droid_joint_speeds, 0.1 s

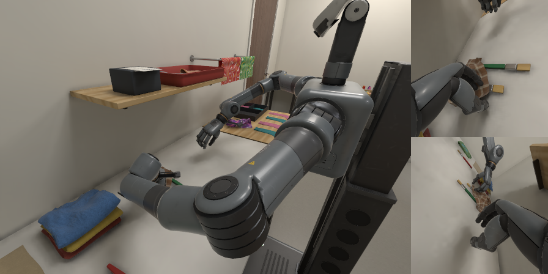R joints 72 69 -88 109 -83 20 144, 501 -32 872, 31 9 -95, 20 97 16, 36, tips 17 21 123, 26 73 124, 6 73 125, -15 74 121. L joints 21 81 -43 92 -66 41 125, 515 299 807, 0 -2 -100, -64 77 -1, 37, tips 17 -20 123, 26 -73 125, 6 -73 124, -15 -73 121. Torso joints 606. Base. Camera 85 688 1317, 46 -77 -43, -85 -52 2

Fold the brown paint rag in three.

[0.00, 0.00, 0.00, 0.00, 0.00, 0.00, 0.00, 0.63, 0.000, 0.000, 0.000, 0.000, 0.000, 0.000, 0.000, 0.000, 0.000, 0.000, 0.000, 0.000, -0.04, 0.02, 0.03, -0.02, 0.05, 0.01, -0.07, 0.62, 0.000, 0.000, 0.000, 0.000, 0.000, 0.000, 0.000, 0.000, 0.000, 0.000, 0.000, 0.000, 0.000, 0.000, 0.000, 0.00]
